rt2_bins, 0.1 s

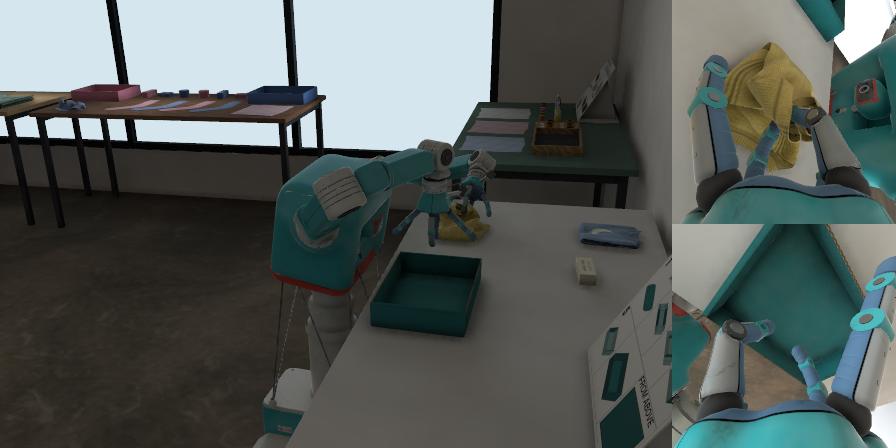R 381 -254 143, 0 -1 -100, 6 -100 1, 32, tips 0 -23 123, 97 0 108, 0 23 123, -96 0 109. L 383 203 57, -10 -86 -50, -4 -50 87, 0, tips 0 8 124, 75 0 122, 0 -5 119, -85 0 117. Base. Camera 699 -1791 781, -33 88 -35, 94 34 -4

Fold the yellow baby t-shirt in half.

0 128 128 128 128 128 128 190 128 128 128 128 128 128 128 128 128 128 128 128 128 128 128 128 128 128 255 128 128 128 128 128 128 128 128 128 128 128 128 128 128 128
